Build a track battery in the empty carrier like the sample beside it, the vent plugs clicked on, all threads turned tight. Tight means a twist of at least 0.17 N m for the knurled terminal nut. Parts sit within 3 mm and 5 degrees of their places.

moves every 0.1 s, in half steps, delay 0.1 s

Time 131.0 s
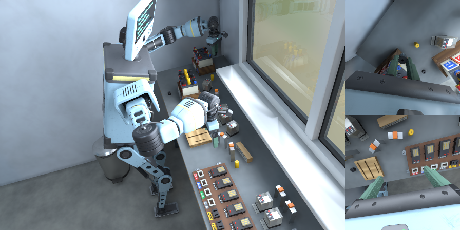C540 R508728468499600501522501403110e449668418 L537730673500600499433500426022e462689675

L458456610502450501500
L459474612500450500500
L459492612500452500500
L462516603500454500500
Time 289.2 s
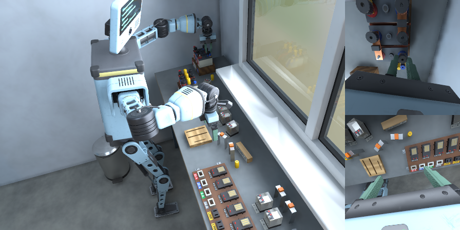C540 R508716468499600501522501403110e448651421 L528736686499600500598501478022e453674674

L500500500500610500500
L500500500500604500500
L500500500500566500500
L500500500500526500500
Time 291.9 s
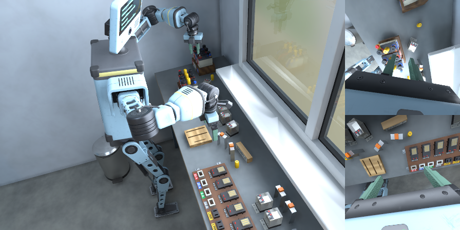C540 R508716468499600501522501403110e448650421 L499706629499600500596501472034e441652680

L445504386500466500500
L447516387497466501500
L448534392497466501500e537484455
L452550399500466500500e543488449
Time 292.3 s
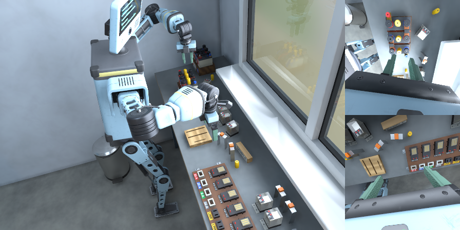C540 R508716468499600501522501403110e448650421 L489708608499600500600501494034e446649674

L456568411500466500500e546502448
L462586421497466501500e549520450
L469598437498466499500
L477608455498466499500
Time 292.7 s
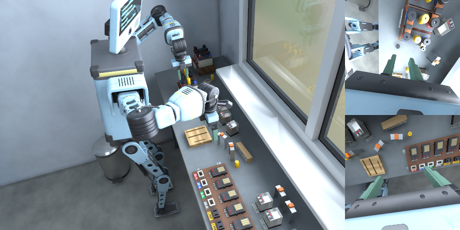C540 R508716468499600501522501403110e448650421 L480725590499600500598501519034e456649662

L486610469498468499500
L490606478500470500500
L495580488500478500500e522542478
L499550495498486499500e511524488
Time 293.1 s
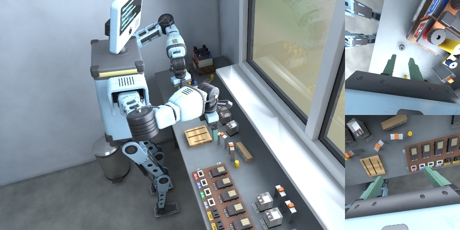C540 R509716468499600501522501403110e448651421 L476749583499600500591501542034e466662653

L499524497
hold
L500498500500500500500
hold
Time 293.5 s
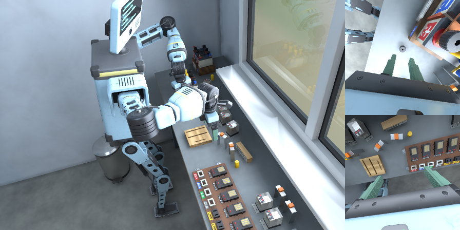C540 R508716468499600501522501403110e448651420 L476752583499600500589501545034e466664652

hold
hold
L500504500
L499510502500498500500
L497522501
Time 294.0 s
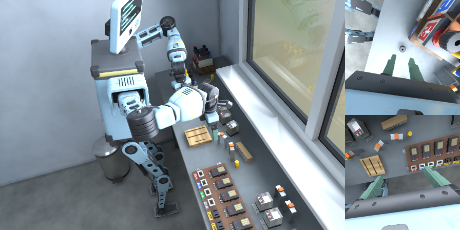C540 R508716468499600501522501403110e448651420 L476753583499600500589501545034e466664652

L497532501
L500540500
L500542500
L500544500
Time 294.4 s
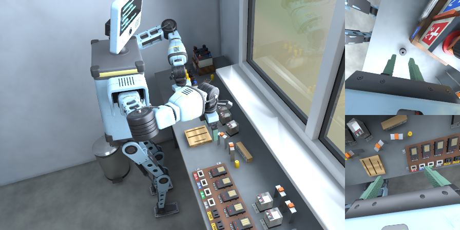C540 R508716468499600501522501403110e448651420 L476761583499600500589501546034e468670651

L500542500
L500540500
L500538500
L500528500
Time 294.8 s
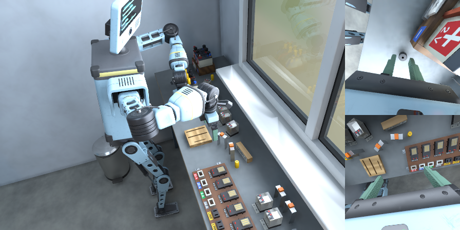C540 R508716468499600501522501403110e448651420 L476769583499600500589501546034e468674650

L500516500
L500508500
hold
L500500500
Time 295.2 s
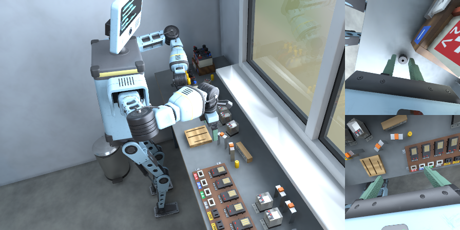C540 R508716468499600501522501403110e448651420 L476772583499600499589501546034e469677649

L500500500500500500466e500492496
hold
hold
hold
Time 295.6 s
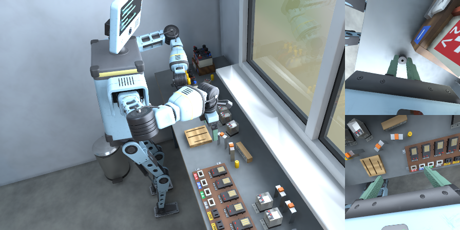C540 R509716468499600501522501403110e448650421 L476772583499600500589501546023e469676649

hold
hold
L500486500
L500468500
L500442500
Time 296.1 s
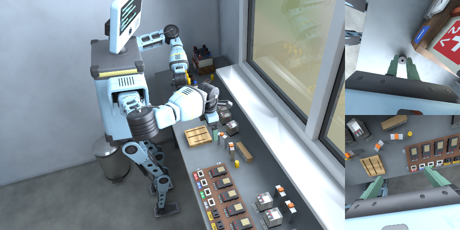C540 R509716468499600501522501403110e448650421 L476769583500600499589501546022e469674649

L500420500
L501402503
L503392506
L505380515500496500500e471424527
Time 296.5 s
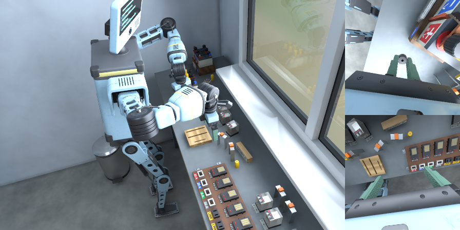C540 R508716468499600501522501403110e448650421 L476749584500600499589500546022e465662654

L508374523500490500500e461422533
L512376539501476503500e451432541
L519382555501458503500e444438546
L525398574502436501500
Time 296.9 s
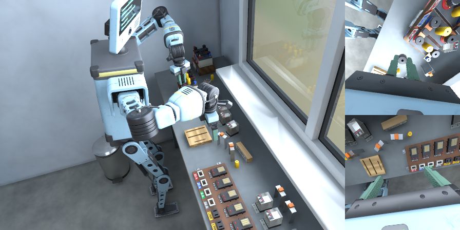C540 R508716468499600501522501403110e448650421 L479722592499600499579501561022e455647663

L531414591500418500500
L538434607500406500500
L539458617502404501500
L543478623502402501500e445496545
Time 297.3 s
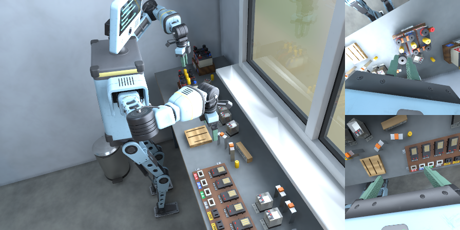C540 R508716468499600501522501403110e448651421 L487707614499600499524501597022e441642675

L543494626503402499500e453504538
L544508629503400499500e462514534
L543518626503402499500e471516527
L544532624502402501500e482518520
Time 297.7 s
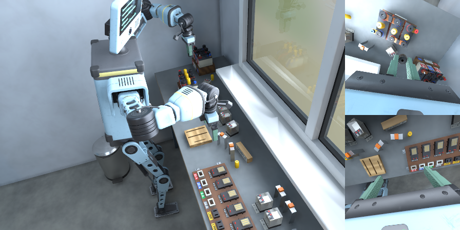C540 R508716468499600501522501403110e448651420 L495707638499600499460500591022e433643682

L544540621503404499500e492520514
L542548620503402499500e500536516
L540556615501402498500e508546514
L537564609501406498500e517544507
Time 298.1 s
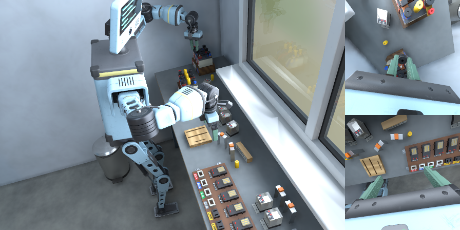C540 R508717468499600501522501403110e448651420 L506718667499600499405500532022e432652686

L535564596503412499500
L523560568502434501500
L516540537501458498500e512536502
L507520516501480498500
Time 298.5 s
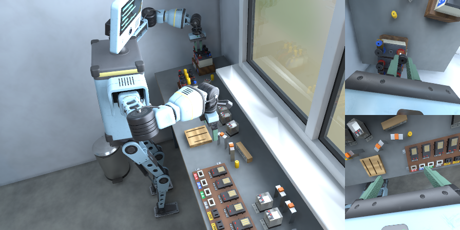C540 R509716468499600501522501403110e448651421 L511729682500600499402500481022e435659686

L501508505
hold
hold
hold
hold
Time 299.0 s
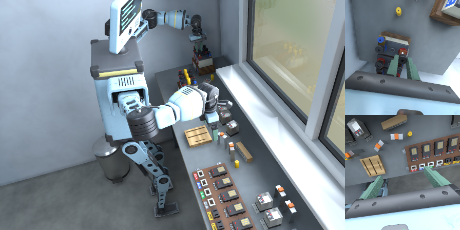C540 R509716468499600501522501403110e448650421 L511730683500600500402500479022e435660686

L501504498500484500500
L501506498500464500500
L501512498500448500500
L501516498500440500500
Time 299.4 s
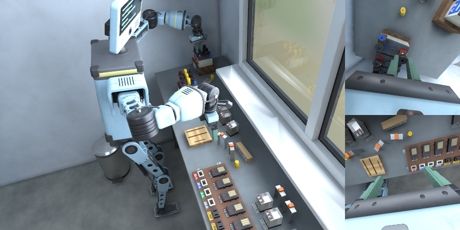C540 R508716468499600501522501403110e448650421 L512732683500600500410500457022e436661686

L501520498500456500500
L501520498500478500500
L500516500
L500512500
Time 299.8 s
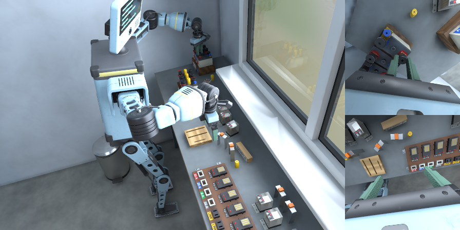C540 R508716468499600501522501403110e448650421 L512735683500600500421500438022e437662686

L500506500500500500500
hold
hold
L500502500500550500500
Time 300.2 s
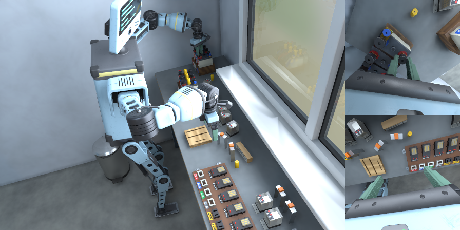C540 R508716468499600501522501403110e448650421 L512736683500600500421500438022e437662686

L501502498500598500500
L501502498500618500500
L501502498500620500500e500504500
L503502499500620500500
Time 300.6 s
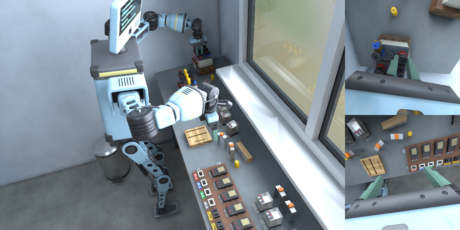C540 R508716468499600501522501403110e448650421 L511736683500600500400500501022e436664687

L503502499500620500500
L503502499500620500500
L503502499500620500500
L503502499500622500500
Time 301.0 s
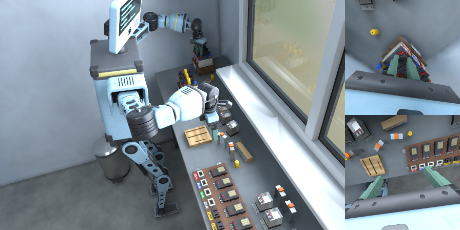C540 R508716468499600501522501403110e448650421 L511736683500600500446500584022e436666687

L503502499500620500500e499502502
L503502499500620500500
L503502499500620500500
L503502499500620500500
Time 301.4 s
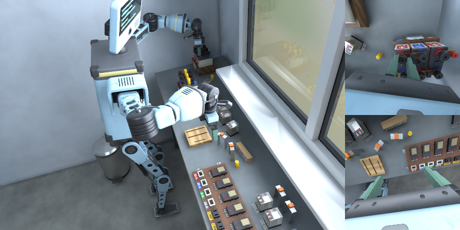C540 R508716468499600501522501403110e448651421 L511736683500600500531500595022e436667688

L503502499500620500500
L504502498500620500500e503502499
L504502498500620500500
L504502498500620500500
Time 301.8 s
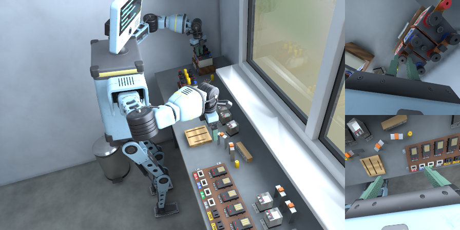C540 R508716468499600501522501403110e448651421 L511736683500600500593500537022e435668688

L503502499498622499500
L501502498497620501500
L502502497500620500500e503502499
L502502497500620500500
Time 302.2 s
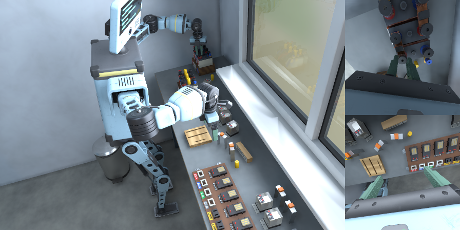C540 R508716468499600501522501403110e448651421 L512736683500600500587500451022e435669688

L502502497500620500500
L501502498500620500500
L501504498500612500510
L501504498500570500509
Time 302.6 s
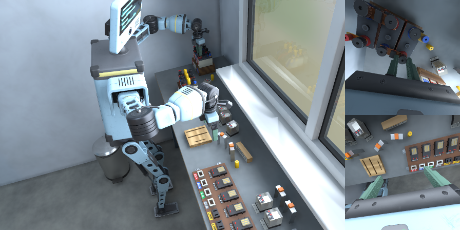C540 R508716468499600501522501403110e448651421 L512736683500600500519500402029e435671688

L501502498499526502500
hold
L500500500500492500500e501492498
L499498502501454498500e497490501
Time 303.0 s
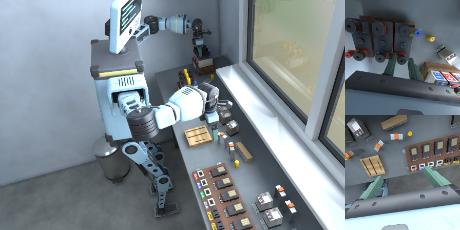C540 R508716468499600501522501403110e448651421 L512737682499600499510499401031e436671688

L500496500500412500500
L500498500500390500500
L500500500500386500500
L499500502500386500500e500492500
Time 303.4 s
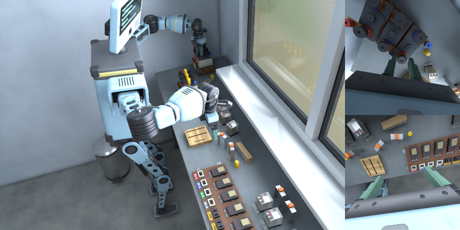C540 R509716468499600501522501403110e448651421 L512736682500600500575500433031e435670688

L500500500500388500500
L501500498500388500500
L500500500500386500500
L500500500500386500500
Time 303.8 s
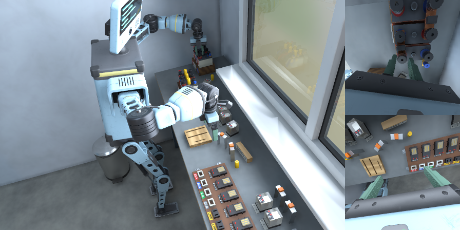C540 R508716468499600501522501403110e448651420 L512736682500600500600500501031e436669688

L500500500500388500500e501490498
L500500500500386500500
L500498500500386500500
L500500500500386500500
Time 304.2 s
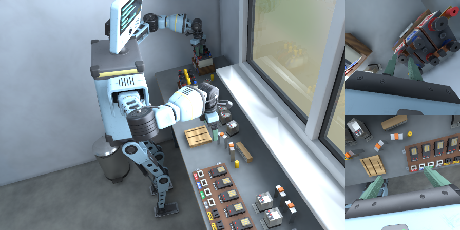C540 R508716468499600501522501403110e448651420 L512736682500600499566500575031e436667688

L500500500500388500500
L500502500500388500500e502490497
L500500500502386501500
L500498500502386501500
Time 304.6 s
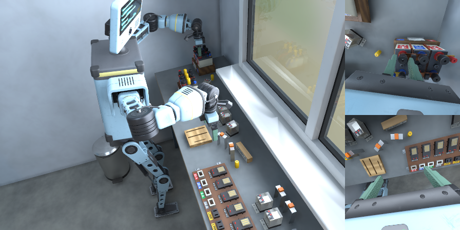C540 R509716468500600501522501403110e448650421 L512736683500600500477500597031e436666687

L500502500500386500500
L502500501500386500500
L500500500500386500500e502488497
L500500500500388500500
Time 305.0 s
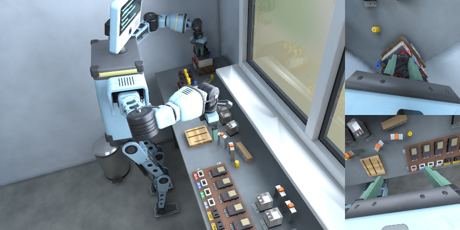C540 R509716468499600501522501403110e448650421 L512736683500600500417500556031e436666687

L500500500500386500500
L500500500500386500500
L500500500500386500500
L500500500500388500500e503486495
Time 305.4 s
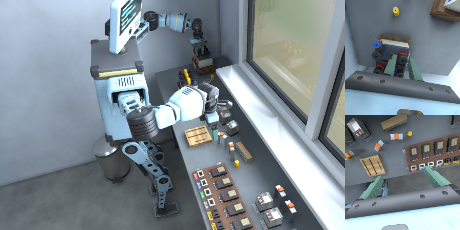C540 R508716468499600501522501403110e448650421 L512736683500600500406500465031e437663686

L500500500500394500469
L500498500500434500500
L498502499500476500500
hold
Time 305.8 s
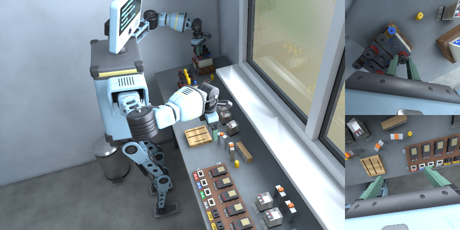C540 R508716468499600501522501403110e448650421 L512736683500600500435500424024e437662686

hold
hold
L500502500500548500500
L500500500500594500500
L500500500500612500500
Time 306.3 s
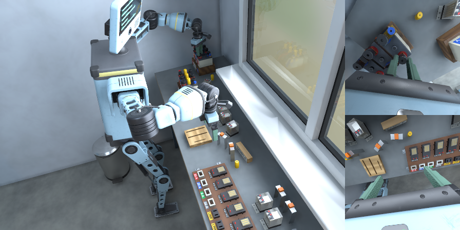C540 R508716468499600501522501403110e448650421 L512736682500600500419500441024e437663686

L502500501500614500500
L502500501500612500500
L502500501500612500500e500502500
L502500501500614500500
